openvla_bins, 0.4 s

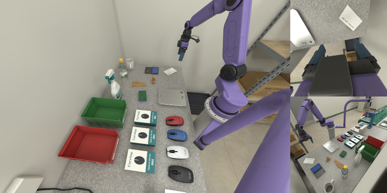R 293 -339 810, 0 63 78, 15 -77 62, 94. Camera 640, 0 -63 -78

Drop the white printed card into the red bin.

119 121 173 128 94 84 255
